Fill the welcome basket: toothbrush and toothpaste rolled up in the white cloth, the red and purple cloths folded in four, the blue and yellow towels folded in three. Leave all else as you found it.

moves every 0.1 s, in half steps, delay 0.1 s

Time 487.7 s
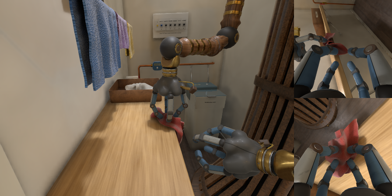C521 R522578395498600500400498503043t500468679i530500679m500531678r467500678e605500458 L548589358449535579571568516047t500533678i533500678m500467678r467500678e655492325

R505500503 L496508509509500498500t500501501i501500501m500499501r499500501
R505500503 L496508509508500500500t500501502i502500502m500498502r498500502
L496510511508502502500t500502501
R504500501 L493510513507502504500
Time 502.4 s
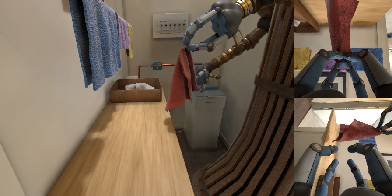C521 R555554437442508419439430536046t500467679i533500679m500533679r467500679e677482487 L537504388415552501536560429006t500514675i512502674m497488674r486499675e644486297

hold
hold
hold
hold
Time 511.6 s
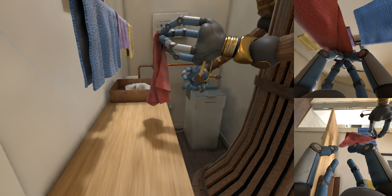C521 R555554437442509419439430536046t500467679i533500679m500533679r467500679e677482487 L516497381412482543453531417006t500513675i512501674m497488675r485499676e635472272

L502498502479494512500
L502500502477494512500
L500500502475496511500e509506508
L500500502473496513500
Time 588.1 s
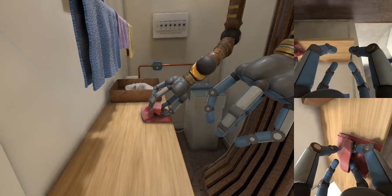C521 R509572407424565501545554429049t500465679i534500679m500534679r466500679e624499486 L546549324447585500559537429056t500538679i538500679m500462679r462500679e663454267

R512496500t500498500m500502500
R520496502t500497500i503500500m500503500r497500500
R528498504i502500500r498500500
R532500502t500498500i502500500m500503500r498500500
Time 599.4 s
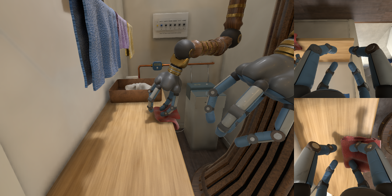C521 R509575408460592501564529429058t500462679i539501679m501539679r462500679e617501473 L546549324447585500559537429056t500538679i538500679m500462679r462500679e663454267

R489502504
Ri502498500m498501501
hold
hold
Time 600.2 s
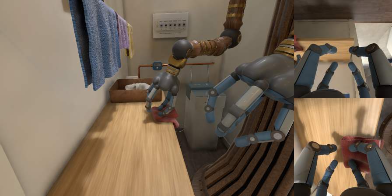C521 R508575408460592501564529429056t500462679i538500679m500538679r462500679e617501473 L546549324447585500559537429056t500538679i538500679m500462679r462500679e663454267

hold
Ri501499501
hold
hold
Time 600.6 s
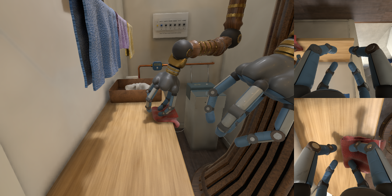C521 R508575408460592501564529429056t500462679i538500679m500538679r462500679e617501473 L546549324447585500559537429056t500538679i538500679m500462679r462500679e663454267

hold
R498494502
R496486501
R495486503i502500501
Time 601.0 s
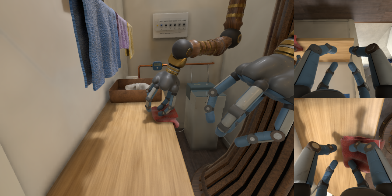C521 R508573408460592501564529429057t500462679i538499679m499539679r462500679e617501472 L546549324447585500559537429056t500538679i538500679m500462679r462500679e663454267

R493488503m500501500
R489492502i500501500m500499500
R485498501i499501499m501498499
R485502501
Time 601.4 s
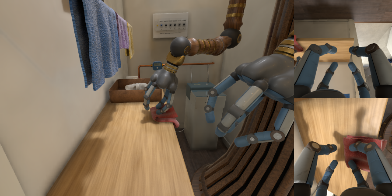C521 R504572408460592501564529429057t500462679i538500679m500538679r462500679e616501471 L546549324447585500559537429056t500538679i538500679m500462679r462500679e663454267

R489502502
R496506501
R500510502
R502510502
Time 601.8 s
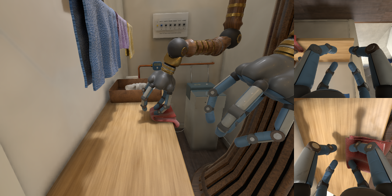C521 R503574408460591501564529429056t500462679i538500679m500538679r462500679e615501469 L546549324447585500559537429056t500538679i538500679m500462679r462500679e663454267

R504508503
R508504502
R516502501
R526502501i501500501
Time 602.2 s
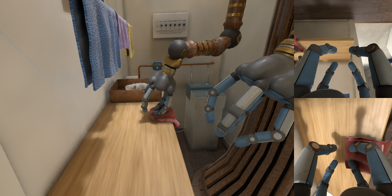C521 R505575408460591501564529429055t500462679i537500678m499536678r462500679e615501470 L546549324447585500559537429056t500538679i538500679m500462679r462500679e663454267

R532500502m501502501
R532500502
R532500502i502501501
R528500502m501502501
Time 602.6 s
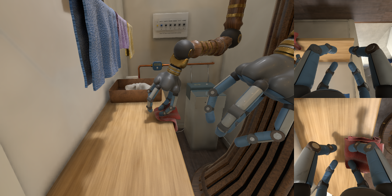C521 R512575408459591501564529429055t500462679i537499679m499537679r462500679e618501475 L546549324447585500559537429056t500538679i538500679m500462679r462500679e663454267

R526502503
R524502503i502502501m501502501
R524500501
R524500501i503502501m501503501
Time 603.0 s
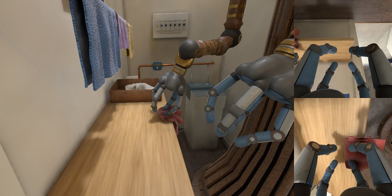C521 R517575408459591501564529429056t500462679i537500679m499537679r462500679e620501478 L546549324447585500559537429056t500538679i538500679m500462679r462500679e663454267

R520502502
R516502503m502503501
R512500500
R508500502
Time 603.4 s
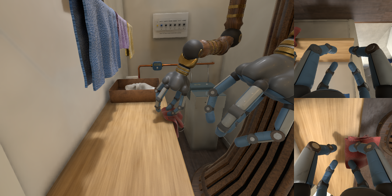C521 R519575408459591501564529429056t500462679i537500679m500538679r462500679e621500480 L546549324447585500559537429056t500538679i538500679m500462679r462500679e663454267

Ri503501500m501503500
hold
hold
Rm501502501
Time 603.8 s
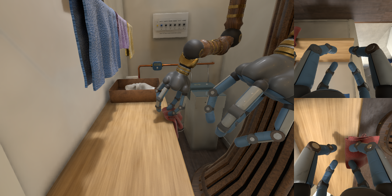C521 R519575408460591501564529429057t500462679i538500678m500538678r462500679e622500480 L546549324447585500559537429056t500538679i538500679m500462679r462500679e663454267

Ri502501501
hold
hold
hold
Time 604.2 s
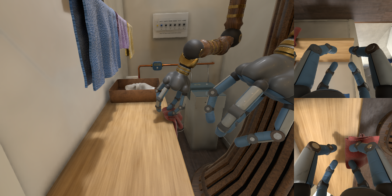C521 R519575408460591501564529429057t500462679i538500679m500538679r462500679e622500480 L546549324447585500559537429056t500538679i538500679m500462679r462500679e663454267

hold
Rm500501501
hold
hold
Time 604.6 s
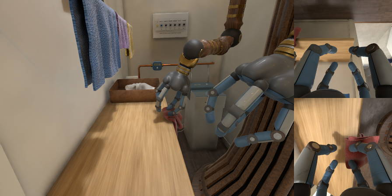C521 R519575408460591501564529429056t500462679i538500679m500538679r462500679e622500480 L546549324447585500559537429056t500538679i538500679m500462679r462500679e663454267

hold
hold
hold
hold
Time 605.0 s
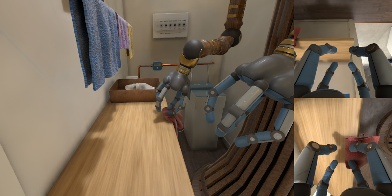C521 R519575408460591501564529429056t500462679i538500679m500538679r462500679e622500480 L546549324447585500559537429056t500538679i538500679m500462679r462500679e663454267

hold
Ri502500502
hold
hold
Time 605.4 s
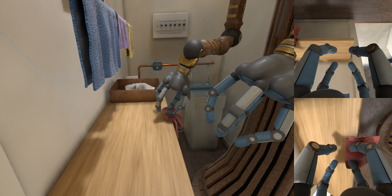C521 R519575408460591501564529429056t500462679i538500679m500538679r462500679e622500480 L546549324447585500559537429056t500538679i538500679m500462679r462500679e663454267

Ri502500501
hold
R502502500i502500500
hold
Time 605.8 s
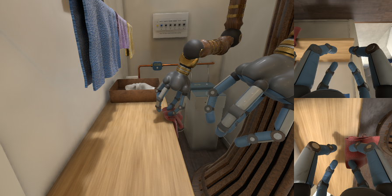C521 R519575408460591501564529429056t500462679i538500679m500538679r462500679e622500480 L546549324447585500559537429056t500538679i538500679m500462679r462500679e663454267

hold
Rm500502500
hold
Ri502501500
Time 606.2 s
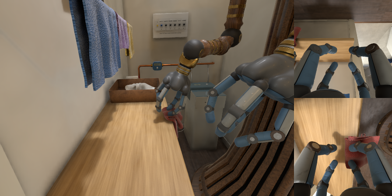C521 R519575408460591501564529429056t500462679i538500679m500537679r462500679e622500480 L546549324447585500559537429056t500538679i538500679m500462679r462500679e663454267

hold
hold
hold
R496500501
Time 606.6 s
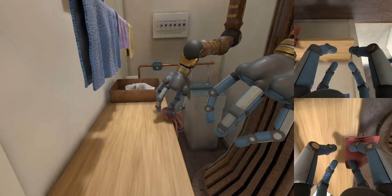C521 R519575408460591501564529429056t500462679i538500678m500538678r462500679e622500480 L546549324447585500559537429056t500538679i538500679m500462679r462500679e663454267

R489500502
R481500502i501501501m500502501
R475500501i501500501m500501501
R473500501
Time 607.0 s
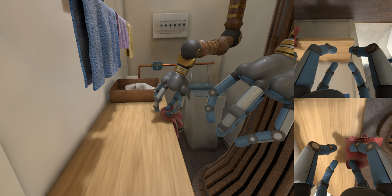C521 R516575408460592501564529429057t500462679i539501679m501539679r462500679e620501477 L547549324447585500559537429056t500538679i538500679m500462679r462500679e663454267

R475502503i500499501
R475502503
R473500503m499500501
R473500503
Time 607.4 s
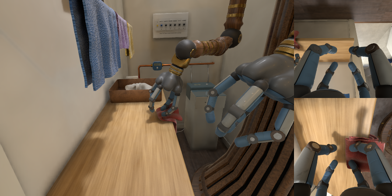C521 R510575408460592501564529429057t500462679i538501679m500539679r462500679e618501473 L546549324447585500559537429056t500538679i538500679m500462679r462500679e663454267

R473502503i500499500
R479502502
R487498502m500500499
R496486501499500504500
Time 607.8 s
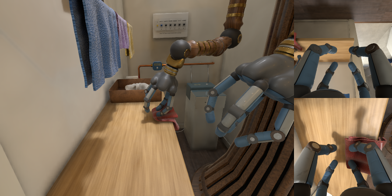C521 R506575408460592501564529429056t500462679i538500679m500538679r462500679e616501470 L546549324447585500559537429056t500538679i538500679m500462679r462500679e663454267

R504472503499500506500
R512462502498500508500
R518462502500500508500t500501500i499500500m500499501r501500500
R526474501500500510500e512496533
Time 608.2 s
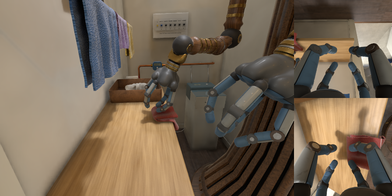C521 R507567408456590501563532429056t500462679i538500679m500538679r462500679e618501474 L546549324447585500559537429056t500538679i538500679m500462679r462500679e663454267

R533486500500500512500t500502500i498500500m500498500r502500500
R541492500501500516500
R549494498500500518500i499500499m500498499
R556494497500500518500t500501500i498500500r501500500
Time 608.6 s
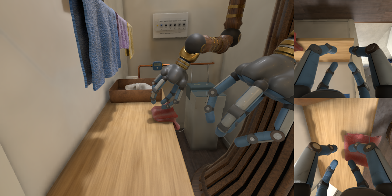C521 R517565407444583501558540429052t500464679i536500679m500536679r464500679e623500484 L546549324447585500559537429056t500538679i538500679m500462679r462500679e663454267

R560496498500500518500t500502500i498500500m500498500r502500500
R556498497498500518500t500504498i495500498m500496498r505500498
R551500500498500518500t500503500i498500500m500499501r503500500
R549506502500500518500t500502499i497500499m500498499r503500499
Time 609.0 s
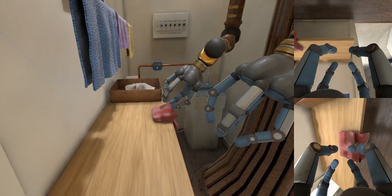C521 R527564406434575501552547429046t500468678i532500678m500533678r468500678e628497493 L546549324447585500559537429056t500538679i538500679m500462679r462500679e663454267

R547514501500500518500t500505498i493500497m500494497r507500497
R547522501500500520500t500501500i500501500m500499500r501500500
R546530503500500520500t500502499i497500499m500496499r504500499e499496516
R542534502500500518500t500498501i503500502m500503502r498500502
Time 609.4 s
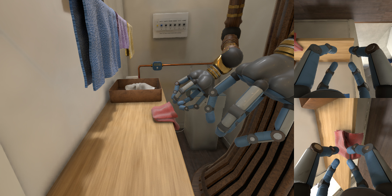C521 R538569406422563501544555429040t500470677i529500677m500530677r472500677e629496498 L547549324447585500559537429056t500538679i538500679m500462679r462500679e663454267

R536538501500500518500m500502501r498500501
R528538502501498516500t500502500i497500499m500498499r503500499
R520534502499498514500t500500501i499500501m500500501r501500501
R512532502499500514500t500501500i498500500m500499500r502500500
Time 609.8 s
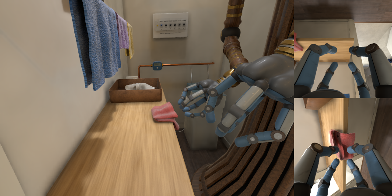C521 R543577406415553501537560429041t500470678i529500678m500531678r472500678e629496497 L547549324447585500559537429056t500538679i538500679m500462679r462500679e663454267

R506532501500500512500t500504498i493500497m500493497r507500497
R502530502500500510500t500502500i499500500m500497500r500500501
R502528502500500508500t500502500i497500499m500497499r503500499
R502524502501500506500t500505498i493500497m500493497r508500496
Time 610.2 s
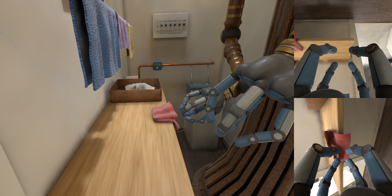C521 R544583406411546501532563429035t500473678i526500677m500527677r474500678e627498493 L546549324447585500559537429056t500538679i538500679m500462679r462500679e663454267

R502518502499500504500t500499500i502500501m500502501r499500500
R502510502500500502500t500501499i498500499m500498499r502500499
Rt500497502i506500503m500505503r493500503
R502500502500500500500t500499501i500500501m500500501r499500501
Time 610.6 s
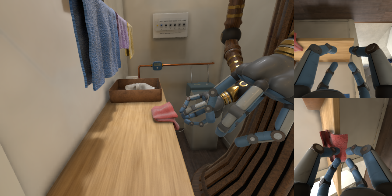C521 R544585406410544501530564429034t500473678i525500677m500526677r475500677e627498491 L546549324447585500559537429056t500538679i538500679m500462679r462500679e663454267

Rt500503499i495500498m500495498r505500498
R500498502t500506497i490500496m500491496r510500496
R498488502500500492500t500504499i495500498m500495498r505500498
R496478501501500486500t500497502i505500502m500504502r494500502
R493472503500500480500t500492503i511500504m500510504r488500504
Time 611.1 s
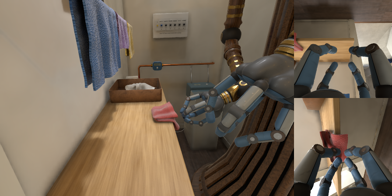C521 R543584406412548501533563429023t500477676i519500675m500520675r482500675e628497493 L546549324447585500559537429056t500538679i538500679m500462679r462500679e663454267

R491468502499500473500i510500504r489500504
R487468502499500473500t500495501i508500502m500507502r492500502
R485474501499500473500t500497500m500504501
R482480500499500473500t500497500i504500500m500504500r496500500
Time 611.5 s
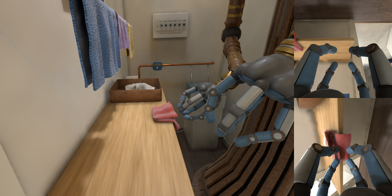C521 R541578406423564501544555429041t500469679i530500679m500530679r470500679e630496497 L546549324447585500559537429056t500538679i538500679m500462679r462500679e663454267

R479482502499502473500m500503500
R473486503500502471500t500497500i503500500m500503500r497500500
R469488502500500471500t500497500i503500500m500503500r497500500
R469488502500500471500i503500500m500503500
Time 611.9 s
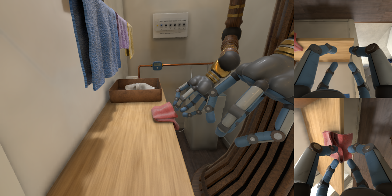C521 R536575406438579501555544429048t500466679i534500679m500534679r466500679e629497494 L546549324447585500559537429056t500538679i538500679m500462679r462500679e663454267

R469490502501500474500t500497500i503500500m500503500r497500500
R475494503500500478500m500503500
R481496502499500484500i502500500
R489502502500500488500
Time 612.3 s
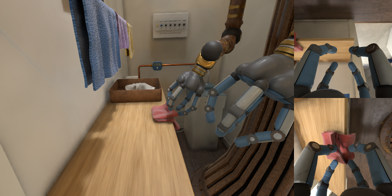C521 R530574406455589501563532429055t500463679i537500679m500537679r463500679e626499487 L546549324447585500559537429056t500538679i538500679m500462679r462500679e663454267

R496510501500500490500t500499500r499500500
R498520502500500492500i501500500
R497524504499500494500
R497520504
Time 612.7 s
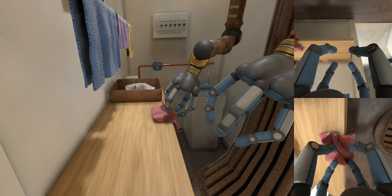C521 R529577406461592501565528429057t500462679i538500679m500538679r462500679e624500484 L546549324447585500559537429056t500538679i538500679m500462679r462500679e663454267

R498514502500500498500
R492508500
R485502501
R481500502r499500501
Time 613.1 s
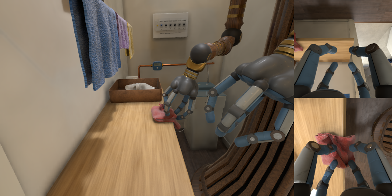C521 R528580406462593501565527429056t500462678i538500679m500538679r463500678e623500482 L546549324447585500559537429056t500538679i538500679m500462679r462500679e663454267

R477500502t500499501r498500501
R479502502
R485500503
R491488504500502502500t500498501m498500501
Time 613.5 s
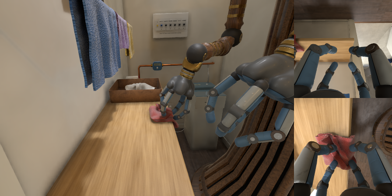C521 R524579406463593501565527429057t500462679i540501679m502539679r462500679e622500480 L547549324447585500559537429056t500538679i538500679m500462679r462500679e663454267

R497476504499502506500t500499500m498500500r499499500
R504470503500500510500i497498500m497498500e503498523
R512470502502500513500t500502500m499497500r502500500
R522482500501500516500t500504499i495500498m500494498r505500498
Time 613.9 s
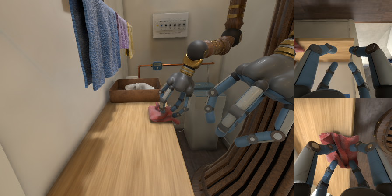C521 R524574406458591501563530429058t500461679i538500679m500539679r461500679e623500483 L546549324447585500559537429056t500538679i538500679m500462679r462500679e663454267

R530498502500500520500t500509497i490500496m500489496r511500496
R538508502499500524500t500512495i484500493m500484493r516500493
R547510501499500526500m500487495r513500495
R549512502500500529500t500505498i492500497m500492497r508500497
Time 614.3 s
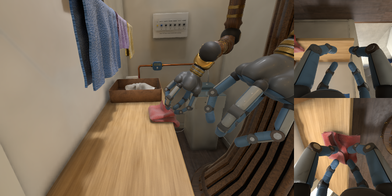C521 R530574406444583501558540429033t500473675i525500674m500525674r475500674e627498492 L546549324447585500559537429056t500538679i538500679m500462679r462500679e663454267

R544516503500500531500t500492505i510500506m500510506r490500506
R536518501501498527500t500491505
R526516501500498522500i509500505m500509505
R516520503500500520500t500499500m500503501
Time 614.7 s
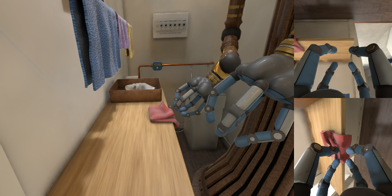C521 R539577406427568501547552429046t500466679i532500679m500532679r468500678e629497496 L546549324447585500559537429056t500538679i538500679m500462679r462500679e663454267

R508524502498500518500t500501500r500500501
R504526501499500514500
R504526503500500512500t500501500i499500500m500499500
R504522503500500510500t500501500
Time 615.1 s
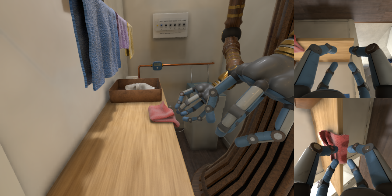C521 R540582406420560501541557429046t500467679i532500679m500532679r467500679e629497494 L546549324447585500559537429056t500538679i538500679m500462679r462500679e663454267

R504516503500500508500
R502508500
hold
R502500502
